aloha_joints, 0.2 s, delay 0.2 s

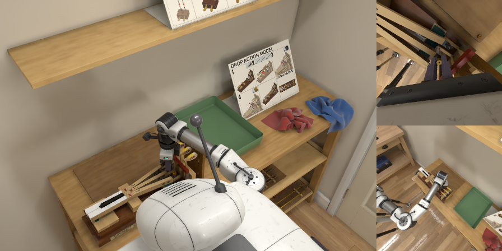R joints 82 96 -85 97 -83 94 -32, 681 -282 997, 0 0 -100, 75 -67 0, 12. Torso joints 673. Base. Camera -117 219 2093, 59 -44 -68, -59 -81 1
[1.423, 1.674, -1.492, 1.696, -1.455, 1.640, -0.560, 0.11, 0.673, 0.000, 0.000, 0.000]

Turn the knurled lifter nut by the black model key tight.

[1.430, 1.714, -1.516, 1.701, -1.421, 1.609, 0.325, 0.07, 0.669, 0.000, 0.000, 0.000]
